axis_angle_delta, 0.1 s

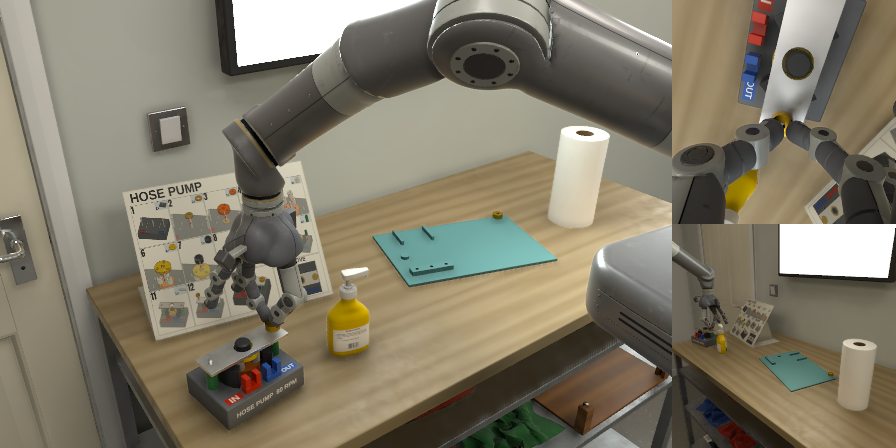R 486 453 955, 0 0 -100, 88 48 0, 1, tips 0 -12 176, 30 101 174, 0 12 179, -30 99 175. Base. Camera -308 716 1535, 80 -38 -46, -44 -90 -1

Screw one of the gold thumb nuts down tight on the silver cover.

position: 0.0 -0.1 -0.1; rotation: 0.00 0.00 -1.00 25.0; gripper: 0.0; thumb: 0.0 1.4 -0.6; index: 0.0 -0.2 0.1; middle: 0.0 -2.3 -1.1; ring: 0.0 -0.2 0.1
base: 0.0 0.0 0.0
